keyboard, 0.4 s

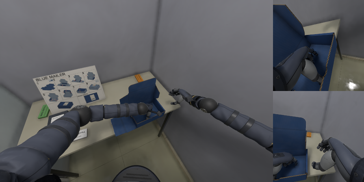R 239 520 420, -49 84 24, 3 -26 97, 51, tips 15 14 124, 21 80 125, 4 80 125, -13 80 121, -28 82 109. L 99 685 391, 8 99 -9, -38 -5 -92, 62, tips 17 8 123, 15 -96 125, 6 -44 74, -10 -40 66, -21 -39 60. Base. Camera 703, 0 73 69, 100 0 0

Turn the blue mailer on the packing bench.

R> x1 L> d4 f1 w6 q3 z3 thumb -1 1 0 index 0 2 1
